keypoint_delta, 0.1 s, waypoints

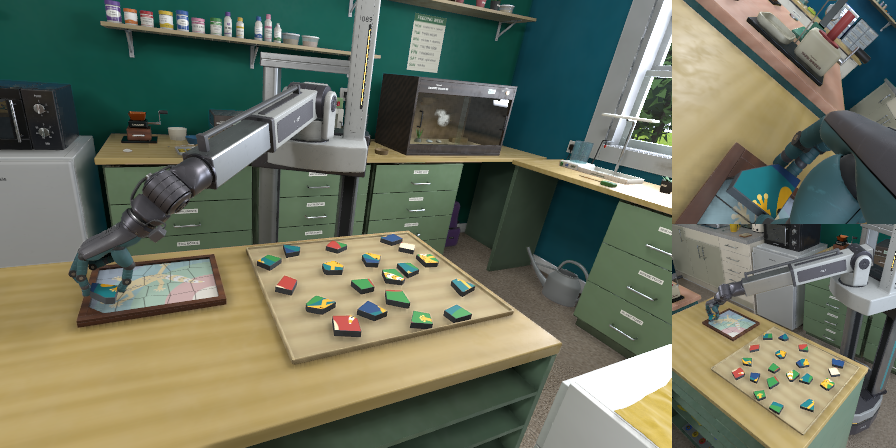R -427 440 634, -10 99 -5, -91 -11 -39, 43, tips 15 16 122, 23 73 123, 6 73 123, -8 29 64, -17 31 57. Base. Camera 490, 4 38 92, 100 -9 0

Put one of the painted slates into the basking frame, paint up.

R499508500488498494513502505t500512498i500494499m500493499r500500500l501500501 B501500500
